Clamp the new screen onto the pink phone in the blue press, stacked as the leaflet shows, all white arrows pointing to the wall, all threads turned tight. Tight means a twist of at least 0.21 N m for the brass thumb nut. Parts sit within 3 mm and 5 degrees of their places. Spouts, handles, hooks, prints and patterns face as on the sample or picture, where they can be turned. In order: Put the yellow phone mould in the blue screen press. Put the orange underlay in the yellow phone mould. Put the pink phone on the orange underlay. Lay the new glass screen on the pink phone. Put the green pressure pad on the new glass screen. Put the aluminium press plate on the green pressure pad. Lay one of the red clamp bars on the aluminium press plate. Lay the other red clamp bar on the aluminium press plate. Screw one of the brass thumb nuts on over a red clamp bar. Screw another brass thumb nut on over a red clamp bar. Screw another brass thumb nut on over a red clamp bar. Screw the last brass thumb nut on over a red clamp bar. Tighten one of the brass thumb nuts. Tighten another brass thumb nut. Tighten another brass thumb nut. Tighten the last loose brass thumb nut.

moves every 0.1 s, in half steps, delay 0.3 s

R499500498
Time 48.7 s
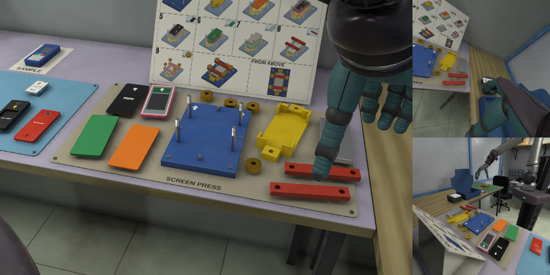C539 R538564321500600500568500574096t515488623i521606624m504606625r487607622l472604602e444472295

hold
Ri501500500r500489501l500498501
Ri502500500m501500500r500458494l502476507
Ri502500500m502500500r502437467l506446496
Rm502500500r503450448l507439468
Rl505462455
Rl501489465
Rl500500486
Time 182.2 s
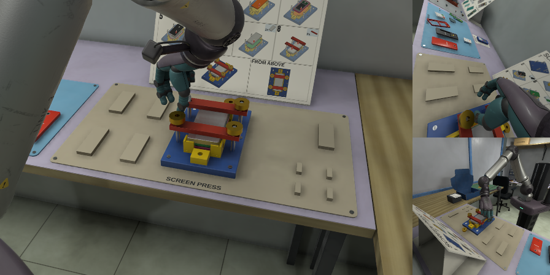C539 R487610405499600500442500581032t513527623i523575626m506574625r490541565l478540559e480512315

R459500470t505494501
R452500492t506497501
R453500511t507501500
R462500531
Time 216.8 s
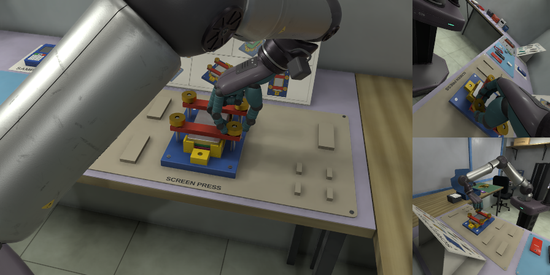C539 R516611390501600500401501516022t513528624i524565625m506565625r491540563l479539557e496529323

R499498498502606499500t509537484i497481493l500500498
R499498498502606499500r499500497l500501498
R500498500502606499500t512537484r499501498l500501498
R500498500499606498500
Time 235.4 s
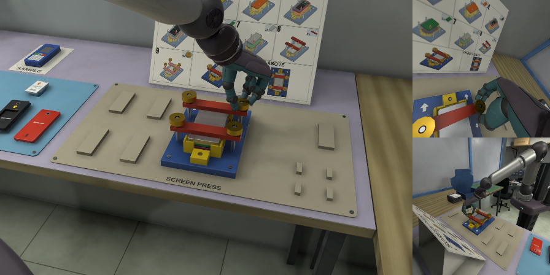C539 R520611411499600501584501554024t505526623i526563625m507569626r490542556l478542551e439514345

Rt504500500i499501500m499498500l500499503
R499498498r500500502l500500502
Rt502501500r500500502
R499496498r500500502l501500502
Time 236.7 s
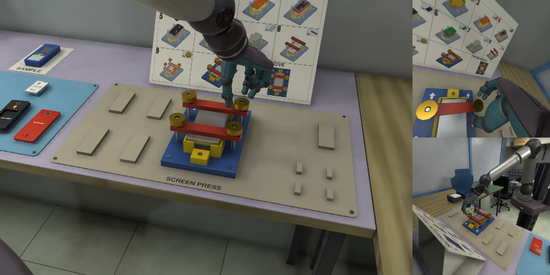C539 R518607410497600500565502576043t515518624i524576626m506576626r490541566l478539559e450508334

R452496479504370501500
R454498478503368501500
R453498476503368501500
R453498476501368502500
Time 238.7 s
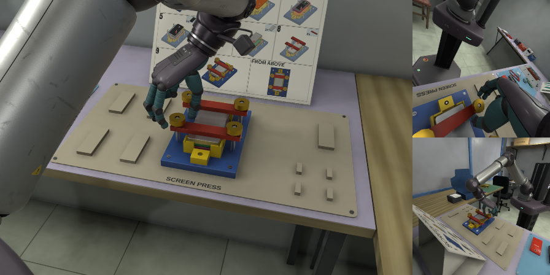C539 R488610396500600500408500460043t515518624i524576626m506576626r490541566l478539559e483524335

R501500497t500511500i500487499m500487499
Rt500501499i499498499m500498499
R501500497t502515495i498492497m500493496r500500499l501500499
Rt503529489i497486495m499487493r500500497l501500497
Rt504535486i497482494m499483492
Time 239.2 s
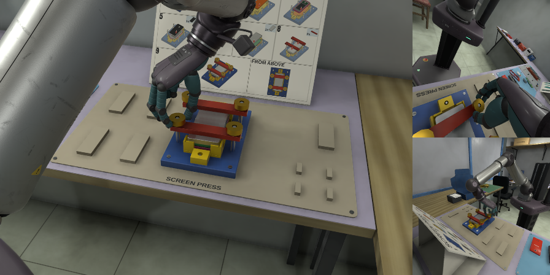C539 R488611396500600500408500460025t515526625i525566626m506565626r490541566l478539559e483524335

Ri497481494r500500497l500500497
Ri498480493m500483493r500500497l500500498
Rl500500498
R501498497500524500500r500500497l501501498
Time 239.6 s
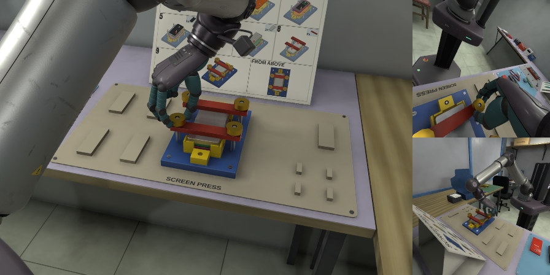C539 R488611396500600500408500460022t515528624i523566625m505564625r490540563l479539557e484525335

R501498496500556500500
R501498496500584500500t505534486r500501497l500501498
R501498497502598499500e482454449
R501498497500602500500
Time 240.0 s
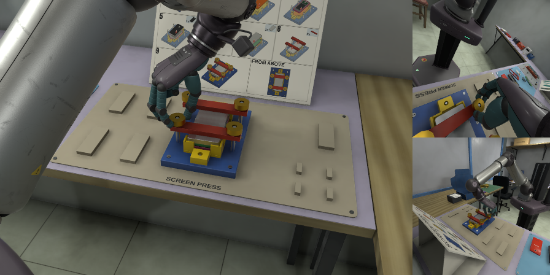C539 R488611396500600500406500466022t514528624i526565625m507564625r490540560l479540554e484524335

R501498497500604500500t508534486i495483494r499501498l500501499
R501498497500606500500
R501498497502606499500
R501498497502606499500t508534485i497482493r500501499l500500499
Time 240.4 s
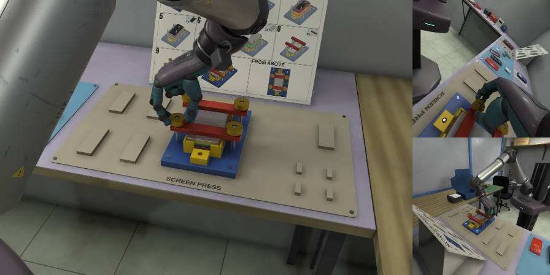C539 R488611396500600500402500518021t512528624i526564625m507564625r490541557l479541552e482518327

R501498497502604499500
R501498497500604500500
R499498498500604500500
R499498498499604498500
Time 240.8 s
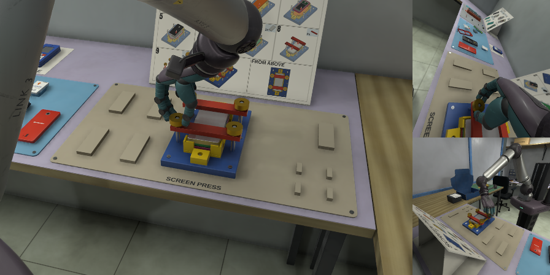C539 R488611396500600500428500570022t513528624i523565625m507564625r490542556l478542551e475510318

R499498496499604498500
R501498497501596497500
R501498496502588499500
R501498496500580500500
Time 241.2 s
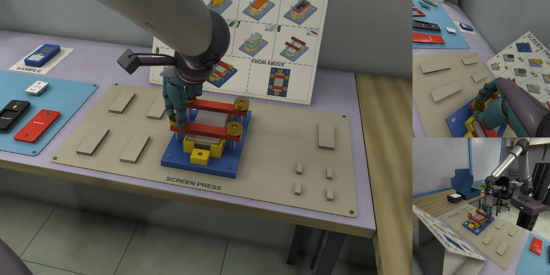C539 R488611396500600499479501598022t513528624i523565625m507564625r490543556l478542551e464503312

R501498497500572500500t509534486
R501498497500564500500e421498528
R501498497500558500500
R501498497500556500500e415506537
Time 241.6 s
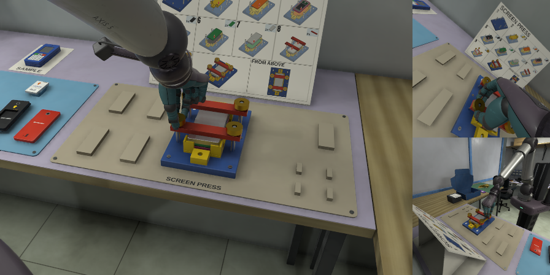C539 R488611396499600499527501596022t512528624i524565625m507565625r490543556l478542551e452500312

R501498497500560500500t511534486m499482492e407512544
R501498497500562500500
R501498497499564498500e399526549
R501498497499558498500
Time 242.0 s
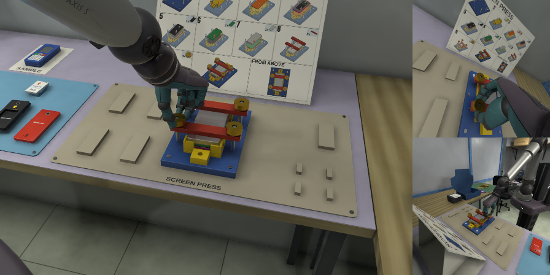C539 R488611396499600499556501583021t511528624i524564625m507565625r490543556l478542551e440500317

R501498497501550497500t514534485m497481491
R502496495502544499500
R502496495500540500500t519535485i497484494
R501498496500494500500
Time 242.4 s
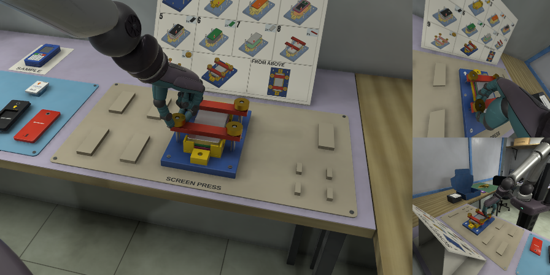C539 R488611396500600499580501560021t508528623i524563625m508565625r490543556l478542551e425503324

Rt523535485
hold
Rt523535484
hold
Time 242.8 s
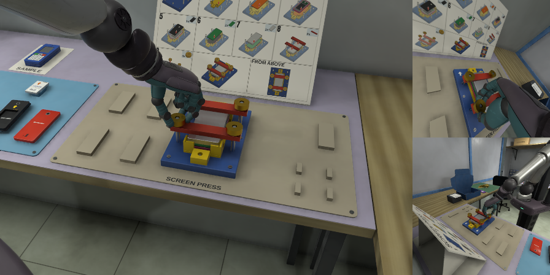C539 R488611397500600500586500552020t505529623i524562625m505566626r490543556l478542551e417506328

R499498498500500500500
hold
hold
hold
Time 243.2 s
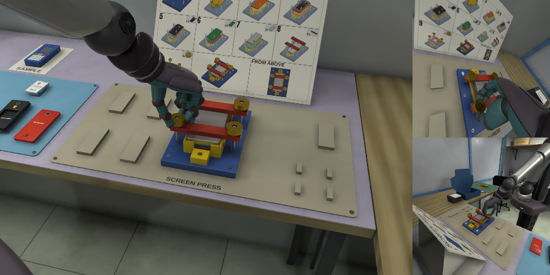C539 R488611396500600500582500557020t507528623i524563625m505565625r490543556l478542551e421504326

Rt516529489i497486495m500485493
R501498497501506502500t508511498i499495499m500494498
Rt500499500i500501500m500501500
Rt501497500i500503500m500503500
R501498496500504500500t501495500i500505500m499504500
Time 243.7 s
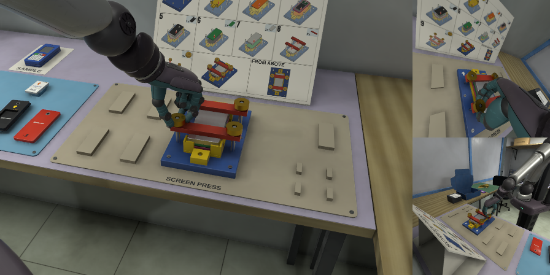C539 R488611396500600500581500558021t507528623i524563625m505566625r490543556l478542551e421504325

Rt506490501i500511500m500509500r500498503l500499501
Rt507492501i499510500m501506500r500498506l501498505
Rt506496501i499505500r500499504l500499504
R501498497r500501505l501499506
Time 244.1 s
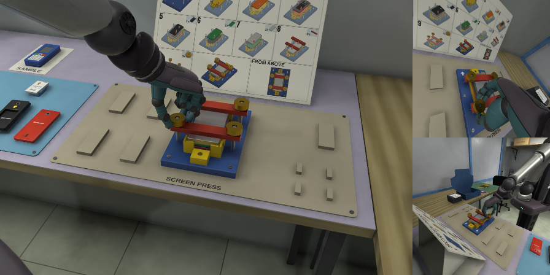C539 R488611396500600500583500556029t507524623i524567625m505570626r490543556l478542551e421505326

Rt502501500r500500505
Rr500499505l501499504
R499496498t501501500l500500502
R499494498l500500501
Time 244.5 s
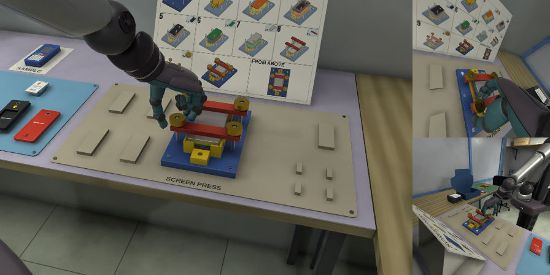C539 R488611396500600500583500556041t514518624i524574625m506575626r490541562l478540557e421505326

R499484498
R501470497
R501444496
R499420490t500495500i500505500m500505499
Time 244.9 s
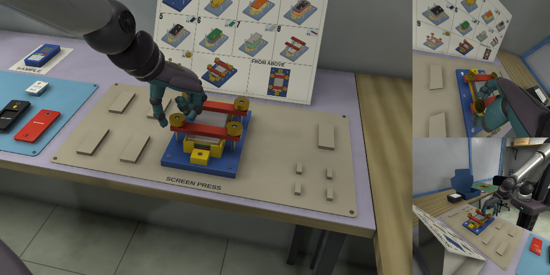C539 R488610396500600500583500556040t515519624i524574625m506575626r490540566l479539559e421505326

R494404472t500490500i500510500m500510499
R489400453m500509500
R487410439
R485428433499500503500
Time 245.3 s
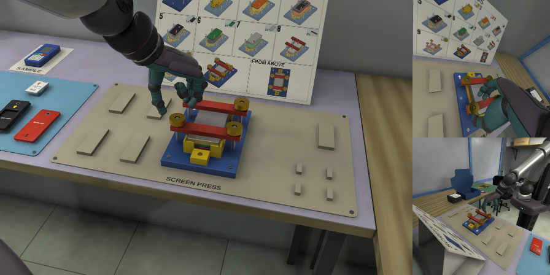C539 R488601396500600500583500556045t515517624i524577625m506577625r490540566l479539559e421502320

R487448439e621484363
R491464450
R497474467
R500484481
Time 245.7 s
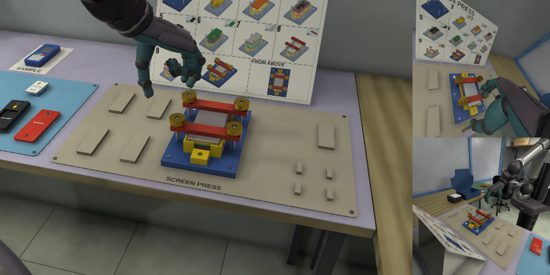C539 R485587387500600500583500556060t515510624i524584625m506585625r490540566l479539559e427497300

R499492492
hold
hold
hold
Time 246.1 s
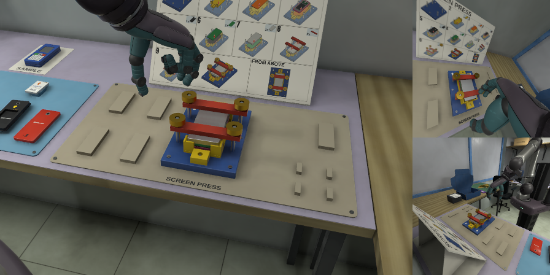C539 R485583382499600500583501556060t515510624i524584625m506585625r490540566l479539559e443497285

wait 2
R513510502500488500500t500507500i500495500m500495500e483498512
R527520505500476500500e462496531
R537526508500466500500i500495500m500495500
R537524508502462499500t500504500i500495500m500495500
R537520508502460499500t501508499m500496499r500500499l500500499
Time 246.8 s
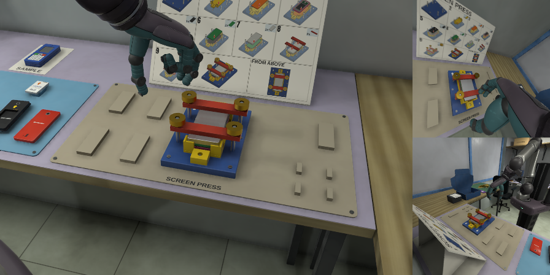C539 R485583382499600500582501557058t515511624i524583625m506584625r490540566l479539559e443497285

R536518506503460497500t500501500m500497500r500501500l501500500
R537518508501460497500t501509499i500495500m500494499r500500499l500500499
R537520508502460499500t500497500i500500501m501500500r500500501l500500501
R537522508502456499500i500501500m500501500
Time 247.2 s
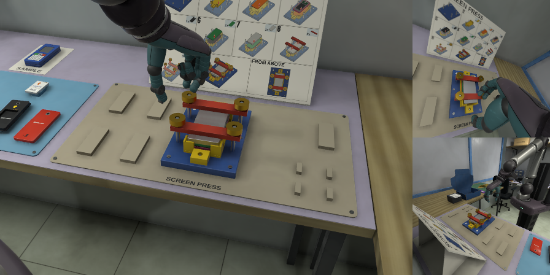C539 R490588383498600499570502572043t515519624i524576625m506577625r490540566l479539559e434496293

R539526507502450499500
R541526509502444499500t500498501
R543526508502440499500
R546528511504434499500e552524585
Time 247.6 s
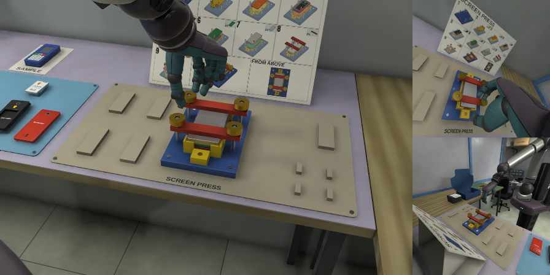C539 R496591385499600499552501586040t515520624i524575626m506575625r490540566l479539560e432497303

R560540514504418499500
R575552520504402499500
R572560517503406501500
R557562511503426501500
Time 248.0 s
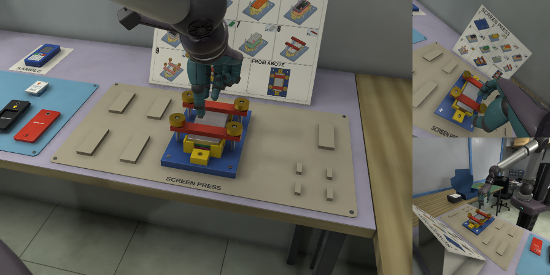C539 R503596386500600499522501598043t515518625i524576625m506575625r490540566l479539560e438499315

R533554503503456501500
R515542499502478499500
R504526499
hold
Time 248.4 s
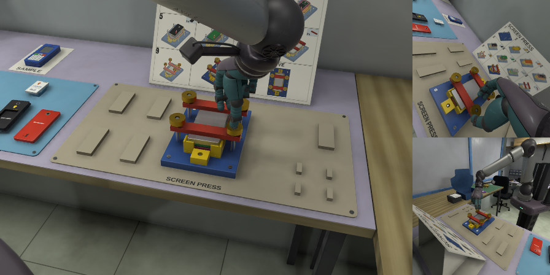C539 R514605390500600499473501596043t515518625i524576625m506575625r490540566l479539560e455509333

hold
hold
hold
Rt500513499i500489500m500489500
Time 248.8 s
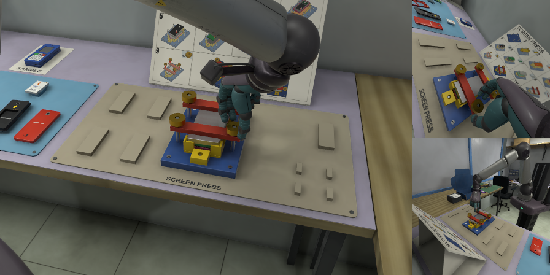C539 R516610390500600500463500593043t515518625i524576625m506575625r490540566l479539560e460512336

R499500496
Rt500512500i500488500m500488500
Rt500500499i500496500m500498500
Rt501513496i499495498m500497498r500500498l500500498
Rt503527490i498489496m500491495r500500497l501500497
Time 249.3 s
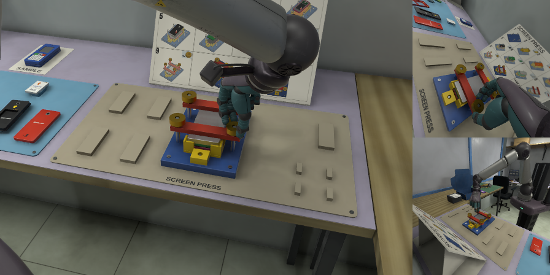C539 R516611390500600500463500593027t515525624i524567625m506567625r490540566l479539560e460512336

Rt504536485i498485494m500486493r500500497
R499498498t504534486i498484494r500500497l501501497
Rt505534486i498482494m499485494r500500497
Rr500500497l500500498
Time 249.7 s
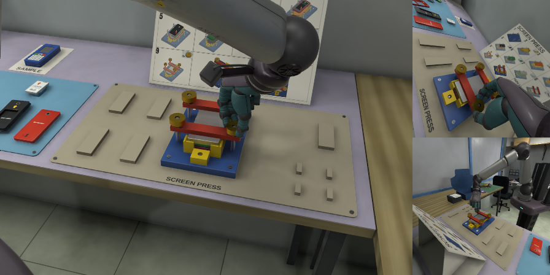C539 R516611390500600500464500593023t515527624i524566625m506565624r490540565l479539558e460512336

R497498499500516500500i497482494r500500497l500500498
R497498499500546500500l500500498e465484491
R499498498500576500500r500501497l500501498
R499498498500594500500
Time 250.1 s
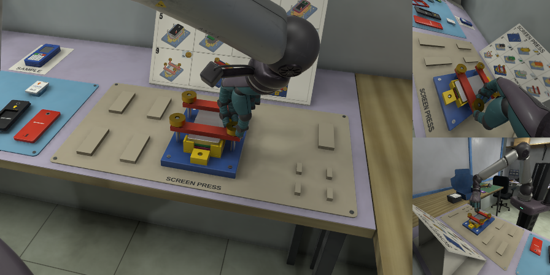C539 R516611390500600500464500593021t515528624i524566625m505564624r490540561l479540555e460512336

R501498497500600500500
R501498497502602499500t512535485m500485493r499501498l500501498e426478484
R503498497502604499500
R503498497499604498500t516535486i497486495m499484493r500501499
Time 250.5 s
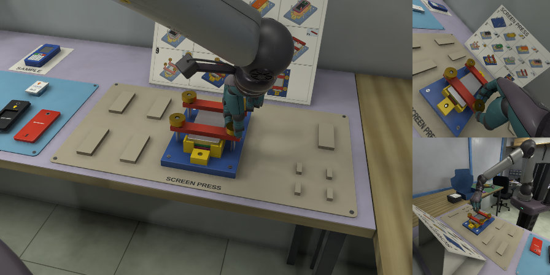C539 R515611390500600500501500600021t509528623i524563625m506564625r490541558l479541553e454509334

R503498497499592498500
R505496496499572498500t522534486m498482492r500502500
R501498496500486500500t527534486m498480491e513498495
Rt531534486
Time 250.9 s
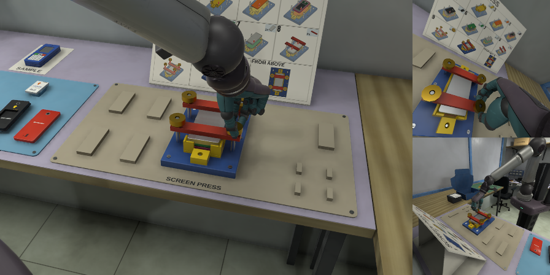C539 R515611390499600500554501584019t502530622i524561624m507566625r490542556l478542551e442506332

hold
R502498495
R501500497500498500500
Rt520525492i498490497m500486495
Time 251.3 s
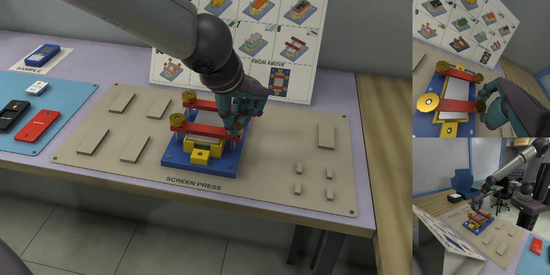C539 R515611390499600500557501582018t501530622i524561624m506566625r490543556l478542551e438507333

R502498495t506508499i499497499m500496499
Rt500499500i500501500m500501500
Rt500497500i500504500m499503500
R502498495t502494500i500506500m499505500
Rt509488502i500513501m500511500r500500503l500499501
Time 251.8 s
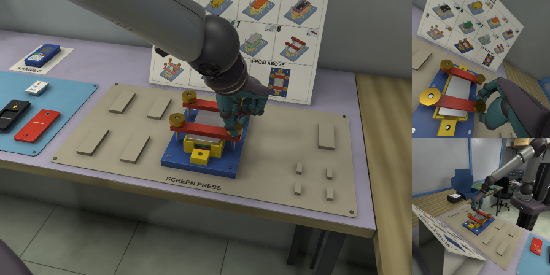C539 R515611390499600500553500585019t501529622i524561625m506566625r490543556l478542551e441506332

Rt512490502i500514501m501508500r500498506l500498505
Rt510496501i499507500m501502500r500496505l500499504
Rt506500501i499500500m500497500r500498505l501499506
Rr500500502
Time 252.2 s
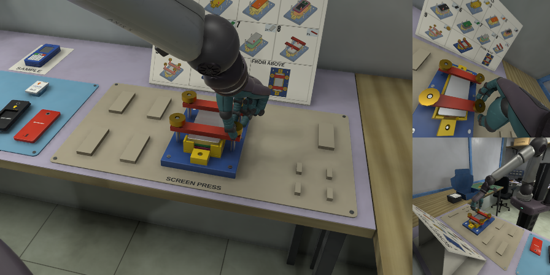C539 R515611390499600500554501584033t503523623i524569625m505573625r490543557l478541551e440506332

R499498498t502501500m500499500r500501503l501499504
Rr500500502l500500502
R499494498l500500501
R499482498r500499501
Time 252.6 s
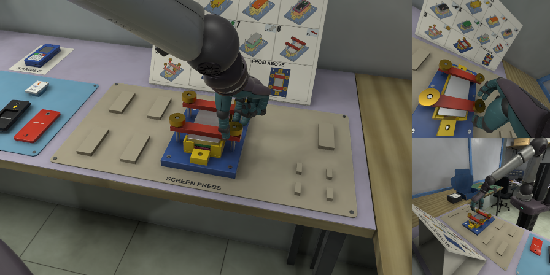C539 R515611390499600500555501584041t514518625i524575625m506575625r490541563l479539558e440506332

R501464496
R500438494
R497418486t500493500i500508500m500508500
R493402469t500490500i500510500m500510500
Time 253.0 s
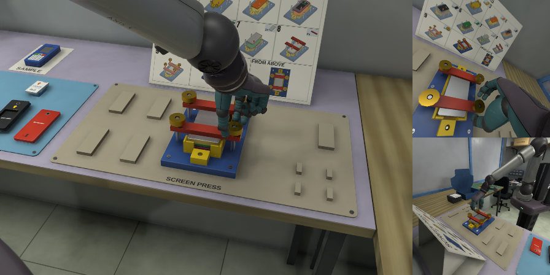C539 R515609390499600500555501584040t515519624i523574625m506574625r490540566l479539559e440506332

R488400449499500498500e463470420
R485408435
R484426431
R487446441
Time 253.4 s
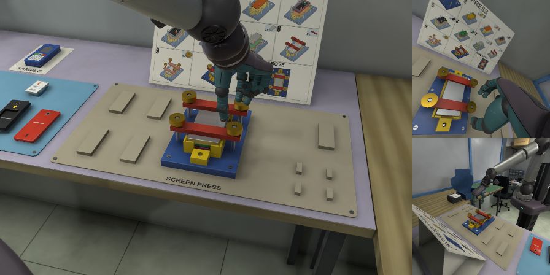C539 R514597387499600500554500584055t515512624i523582625m506582625r490540566l479539559e436503326

R492464454
R496480472
hold
hold
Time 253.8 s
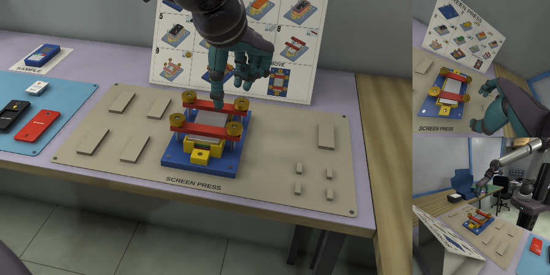C539 R512585377500600500555500584060t515509624i523584625m506584625r490540566l479539559e431498310

hold
hold
hold
hold
hold
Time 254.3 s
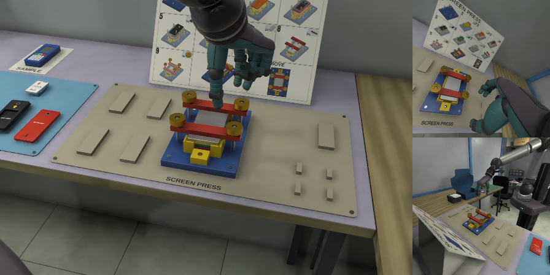C539 R512583375500600499555500584060t515509624i523584625m506584625r490540566l479539559e432497305

R499498498
hold
R497496499
hold
hold
R501498497
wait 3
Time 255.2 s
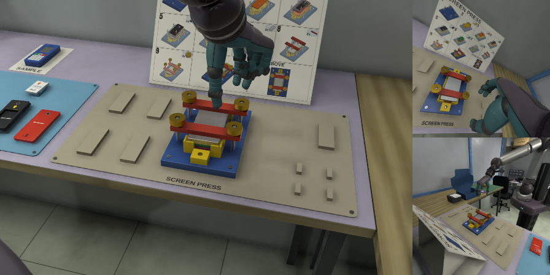C539 R511583375500600500555500584060t515509624i523584625m506584625r490540566l479539559e432497305

hold
hold
hold
hold
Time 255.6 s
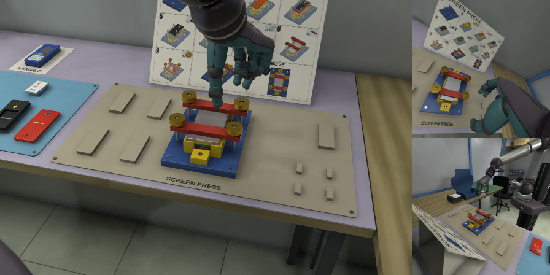C539 R511583375500600499555500584060t515509624i523584625m506584625r490540566l479539559e432497305

hold
hold
hold
hold
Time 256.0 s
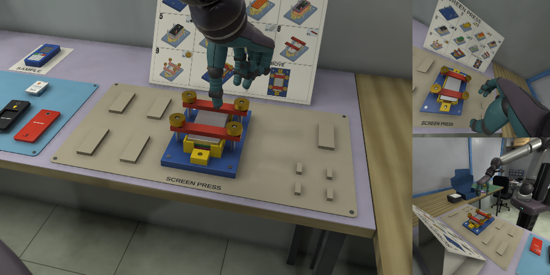C539 R511583375500600499555500584060t515509624i523584625m506584625r490540566l479539559e432497305

done
